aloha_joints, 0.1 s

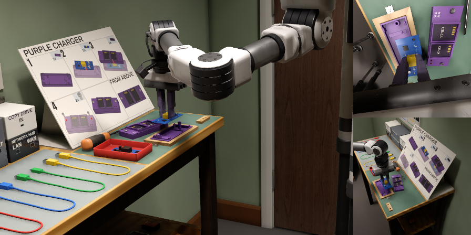R joints -60 81 87 128 95 98 -136, 617 -28 63, 0 -1 -100, 93 -36 1, 17. Torso joints 614. Camera 293 1515 518, 18 -94 -29, -98 -18 -5
[-1.049, 1.405, 1.516, 2.240, 1.667, 1.706, -2.376, 0.16, 0.614]

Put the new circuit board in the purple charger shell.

[-1.124, 1.449, 1.573, 2.272, 1.659, 1.646, -2.393, 0.10, 0.614]
